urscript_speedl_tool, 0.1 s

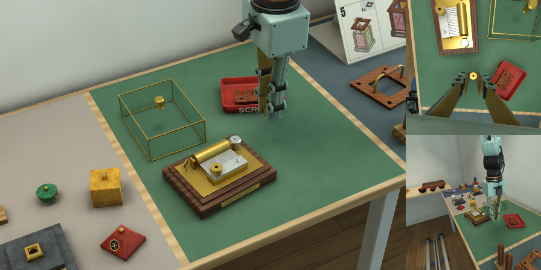R 108 782 985, -1 100 0, -38 -1 93, 22. Camera 862, -2 66 75, 100 4 0

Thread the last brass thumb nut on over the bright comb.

speedl(in_tool([0.048, -0.031, -0.106, 0.00, 0.01, -1.41]), a=5)
rq_move(255)
